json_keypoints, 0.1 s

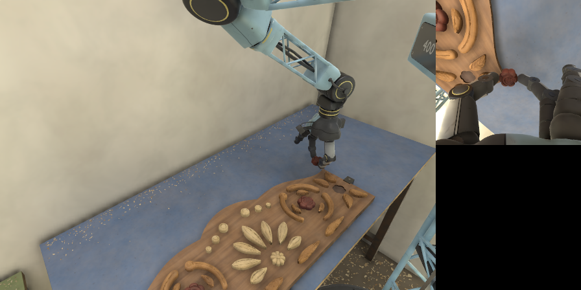R 232 -379 80, 0 -2 -100, 38 -93 2, 38, tips 0 -31 176, 30 112 167, 0 30 178, -30 110 168. Base. Camera 404 424 661, 19 -80 -56, -98 -21 -4
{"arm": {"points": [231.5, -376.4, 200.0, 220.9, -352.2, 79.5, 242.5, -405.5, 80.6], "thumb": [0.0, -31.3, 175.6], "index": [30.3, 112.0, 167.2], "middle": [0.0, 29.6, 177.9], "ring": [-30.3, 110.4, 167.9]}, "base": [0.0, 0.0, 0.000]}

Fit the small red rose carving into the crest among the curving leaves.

{"arm": {"points": [208.0, -348.6, 200.2, 207.3, -328.6, 80.0, 207.2, -371.3, 80.5], "thumb": [0.0, -28.2, 175.1], "index": [30.3, 111.8, 167.4], "middle": [0.0, 25.5, 177.0], "ring": [-30.3, 110.8, 167.7]}}
